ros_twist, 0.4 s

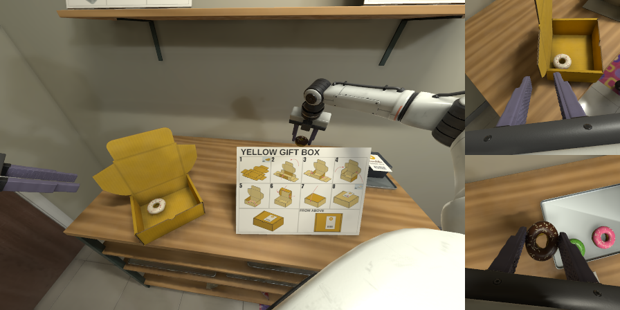R 512 -595 987, 23 -34 -91, -84 -54 -1, 56. L 619 213 1040, 18 -67 -72, -97 -26 0, 39. Base. Head -29 39. Camera 145 -41 1375, 68 -37 -63, -48 -88 0

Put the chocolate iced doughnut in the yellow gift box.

right_twist: {linear: {x: 0.054, y: 0.270, z: 0.104}, angular: {x: -0.01, y: 0.00, z: 0.46}}
right_gripper: {position: 0.055}
left_twist: {linear: {x: 0.000, y: 0.000, z: 0.000}, angular: {x: 0.00, y: 0.00, z: 0.00}}
left_gripper: {position: 0.039}
cmd_vel: {linear: {x: 0.000, y: 0.000}, angular: {z: 0.000}}
head: {pan: 0.00, tilt: 0.00}
